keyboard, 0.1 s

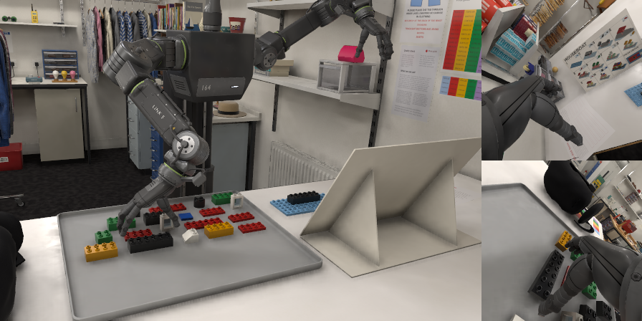R -180 425 835, 0 100 0, -90 0 -43, 81, tips 13 -20 98, 18 99 98, 3 100 100, -10 100 96, -24 97 79. L 404 46 1321, 0 100 0, -59 0 81, 81, tips 13 10 103, 18 -89 104, 3 -89 105, -11 -90 102, -24 -88 86. Base. Camera 471, 1 29 96, 100 -5 0

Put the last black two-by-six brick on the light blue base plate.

R> f5
